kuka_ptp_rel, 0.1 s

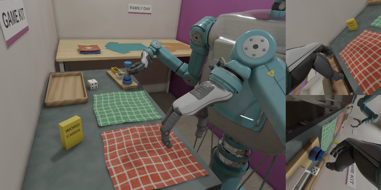R joints -17 14 80 115 101 -92 -133, 265 -532 91, 84 -31 -45, 34 94 0, 30, tips 15 23 124, 21 67 125, 4 69 125. L joints 65 14 -48 123 31 -114 49, 475 45 158, 1 2 -100, -97 26 0, 70, tips 15 -5 125, 21 -89 126, 4 -89 125. Torso joints 237. Base. Camera 749 239 425, -54 -71 -46, -82 58 7

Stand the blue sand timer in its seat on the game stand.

R: PTP_REL {A1 0.07, A2 -0.23, A3 -0.21, A4 -0.21, A5 -0.20, A6 0.05, A7 -0.45}
R: GRIP(15.1)
L: GRIP(69.8)
